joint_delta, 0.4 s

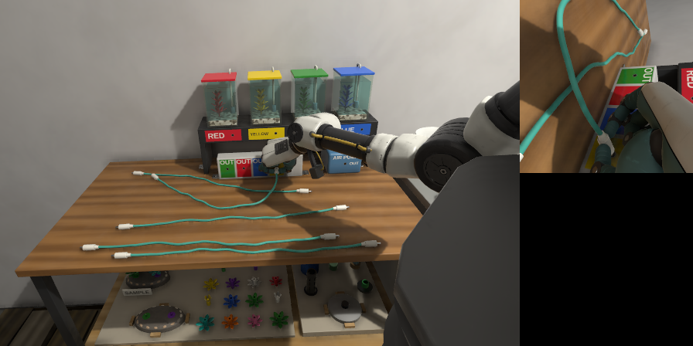R joints 26 11 63 20 -39 -65, 621 -342 29, 40 -44 -80, 74 68 0, 3, tips 18 33 107, 18 56 108, 7 46 62, -10 43 55, -22 42 50. Torso joints 434. Base. Camera 105 280 466, 60 -64 -48, -75 -67 -4

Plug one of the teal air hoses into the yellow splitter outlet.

R505502494504502496497t499513493i503486490m500499501r500500500l500500500 B500500500
